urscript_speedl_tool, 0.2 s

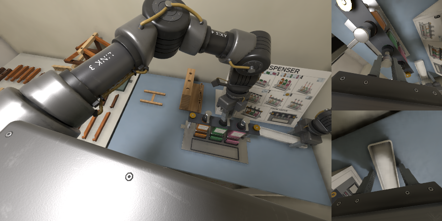R 641 658 236, 0 100 0, -32 0 -95, 63. L 259 495 277, 10 98 -19, 88 0 47, 25. Base. Camera 677, 0 85 53, 100 0 0

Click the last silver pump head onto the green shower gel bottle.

speedl(in_tool([0.000, 0.000, 0.000, 0.00, 0.00, 0.00]), a=5) # right
rq_move(108) # right
speedl(in_tool([0.010, -0.001, 0.047, 0.00, 0.00, 0.00]), a=5) # left
rq_move(255) # left
set_base([0.000, 0.000, 0.00])
